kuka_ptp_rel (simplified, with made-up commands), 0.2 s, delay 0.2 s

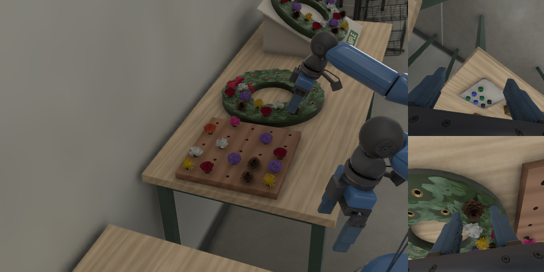R joints 40 -5 116 4 -91 -11, 393 -453 805, 31 -16 -94, 46 89 0, 46. L joints -14 1 127 -5 -110 12, 453 137 887, 30 0 -95, 0 100 0, 94. Torso joints 636. Base. Camera 716 800 1618, -2 -81 -58, -99 8 -7

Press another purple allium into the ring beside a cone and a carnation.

R: PTP_REL {A1 -6.86, A2 1.21, A3 -0.34, A4 -2.14, A5 -0.63, A6 5.43}
L: PTP_REL {A1 -0.07, A2 0.00, A3 0.03, A4 -0.05, A5 -0.03, A6 0.05}
